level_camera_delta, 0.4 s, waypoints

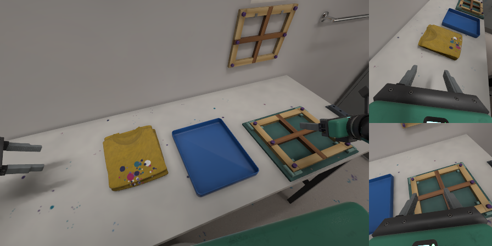R 442 414 391, -16 67 72, 98 -1 22, 70. L -436 428 267, 61 68 41, 57 -1 -82, 70. Base. Camera 571, 0 72 69, 100 0 0

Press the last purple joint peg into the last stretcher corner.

done
